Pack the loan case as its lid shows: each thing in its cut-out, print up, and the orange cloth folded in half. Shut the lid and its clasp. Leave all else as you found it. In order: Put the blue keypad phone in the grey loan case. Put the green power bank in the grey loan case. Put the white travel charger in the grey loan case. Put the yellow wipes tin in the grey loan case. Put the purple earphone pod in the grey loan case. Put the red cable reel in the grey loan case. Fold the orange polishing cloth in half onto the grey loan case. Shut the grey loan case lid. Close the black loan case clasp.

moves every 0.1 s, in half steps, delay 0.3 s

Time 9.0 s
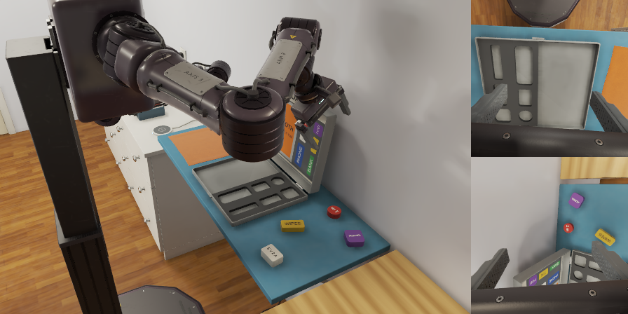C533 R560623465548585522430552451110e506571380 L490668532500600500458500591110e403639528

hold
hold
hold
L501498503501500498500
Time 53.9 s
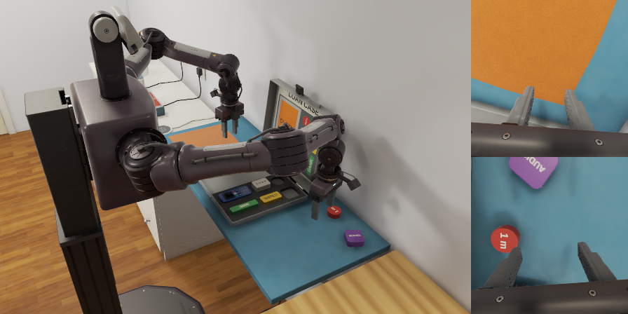C533 R571706482500600500427500432074e527614426 L497705598500600500576501564040e427613606

R558514450498560499500
R539522468498544499500
R519520484498528499500
R505508493
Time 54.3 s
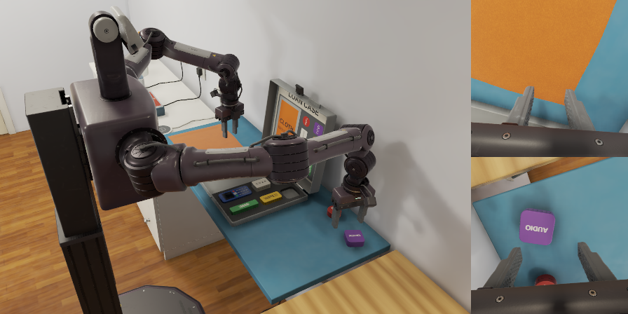C533 R587707470500600500402500479074e527619427 L497705598500600500576501564040e427613606

R497500498501502498500
hold
hold
R497512498
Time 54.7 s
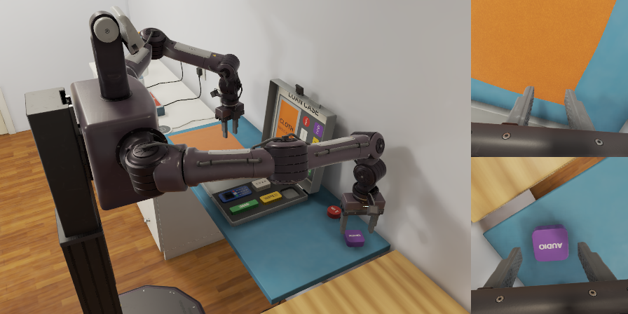C533 R591711467500600499400500496074e528623431 L497705598500600500576501564040e427613606

R497526498
R497528498
R496524499500500500460
R496516499500500500460
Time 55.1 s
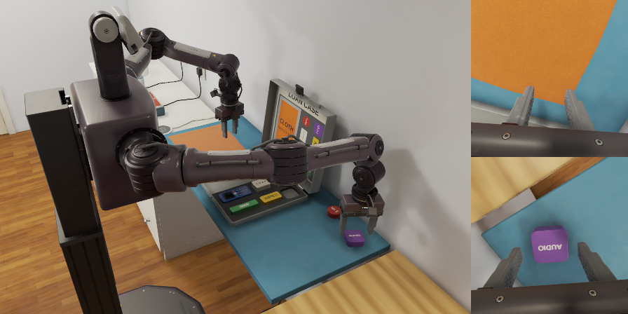C533 R591713467500600500400500496074e528623430 L497705598500600500576501564040e427613606

R496506499500500500460
hold
R497498498500500500460
R497498498500500500460
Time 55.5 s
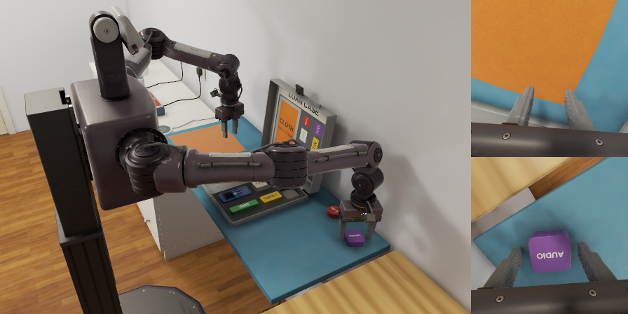C533 R591717467500600500400500496070e528626431 L497705598500600500576501564040e427613606

R496498499500500500490
R496498499500500500490
R497498498500500500490
hold
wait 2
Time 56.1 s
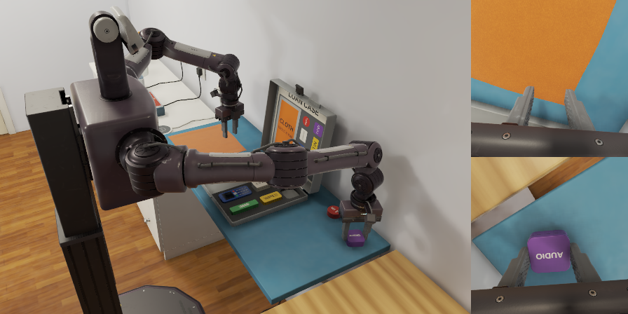C533 R591717467500600500400500496051e528627432 L497705598500600500576501564040e427613606

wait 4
R494498498
hold
hold
hold
R495478497e501486506
R493458500500502500500
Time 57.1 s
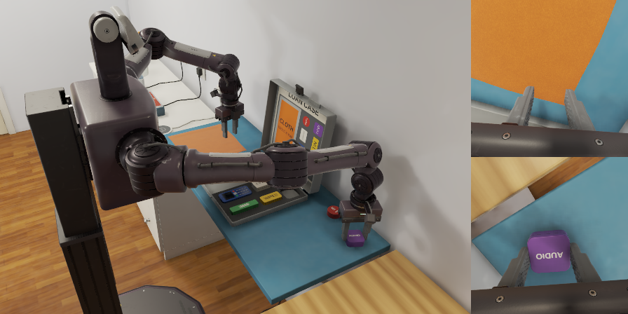C533 R591717467500600500400500496051e528626431 L497705598500600500576501564040e427613606

R480442515500516500500
R462442534500530500500e495462497
R445458552500538500500e494462501
R433482563500542500500e497478508
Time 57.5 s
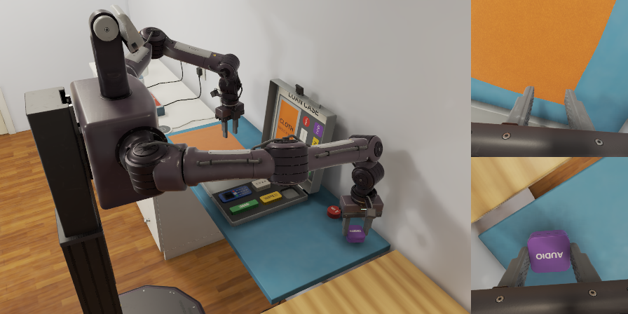C533 R590712467500600500400500499051e528623430 L497705598500600500576501564040e427613606

R430494566500544500500e499486516
R431498569502544501500e500492524
R433500573502544501500e501496534
R436500575500544500500e499496543
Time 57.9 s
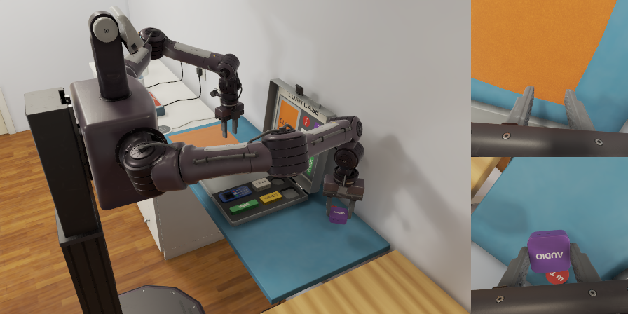C533 R580704478501600500403501524051e527616428 L497704598500600500576501564040e427613606

R440498577500544500500e497494554
R444498578502544501500e496496563
R447500580502546501500e495506564
R452502581500544500500e491508569
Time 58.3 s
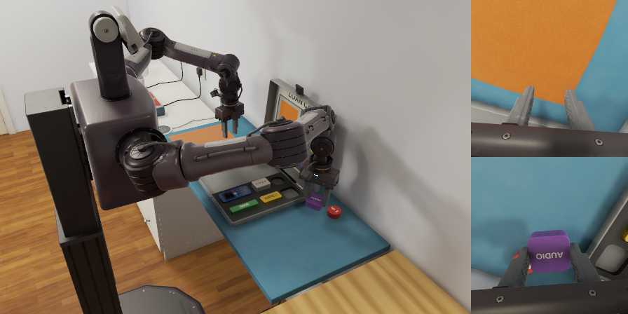C533 R564704496501600499419501559051e527613434 L497705598500600500576501564040e427613606

R457516573500540500500e488510570
R464528560501534498500e489518558
R477534533503522499500
R493532507
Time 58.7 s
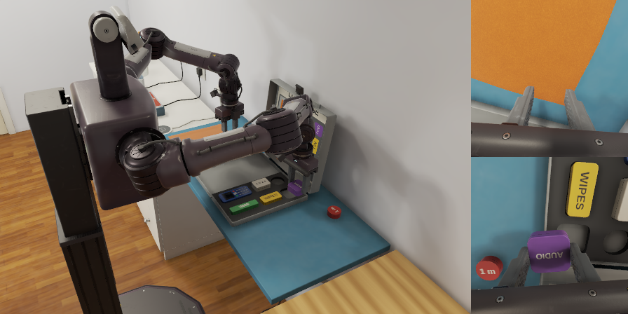C533 R553705514500600499443501582051e525613447 L497705598500600500577501564040e427613606

R501518496
hold
hold
R497498498
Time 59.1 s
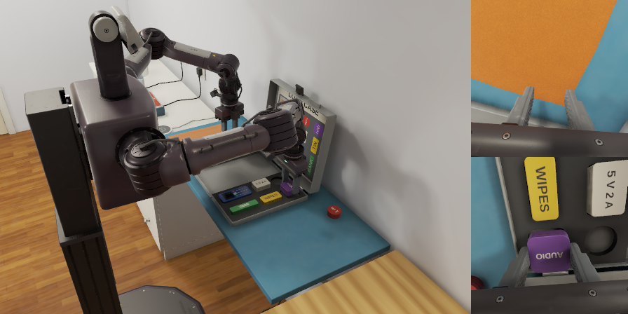C533 R549712521500600500455500589051e524617454 L497705598500600500576501564040e427613606

hold
R499500497
R501504496
R499506497
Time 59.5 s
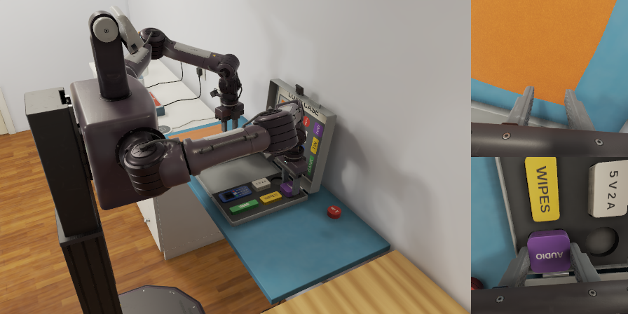C533 R549713521500600500454500589051e524618454 L497705598500600500576501564040e427613606

R499508497
R498510496
R498510496
R498508496
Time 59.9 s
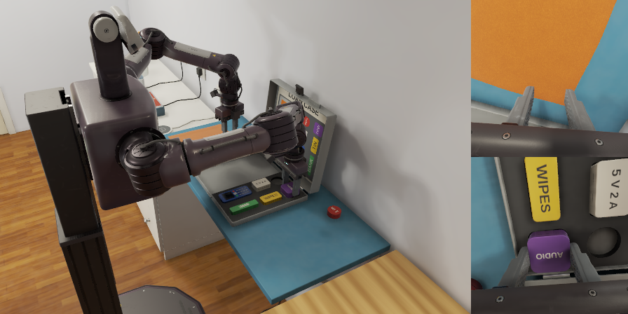C533 R549714521500600500454500589051e524618455 L497705598500600500576501564040e427613606

R498504499
hold
hold
hold
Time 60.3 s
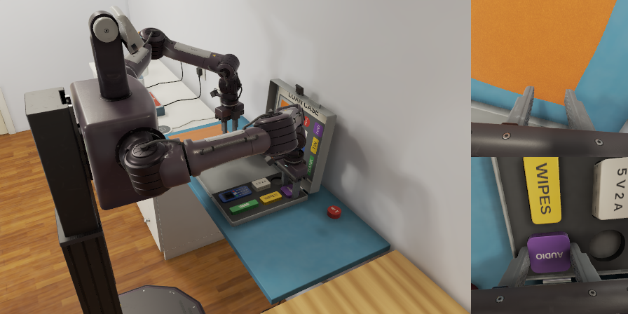C533 R549716521500600500454500589051e525620455 L497705598500600500576501564040e427613606

R498500496500500500500
hold
R501500496
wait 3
R498502496500500500510
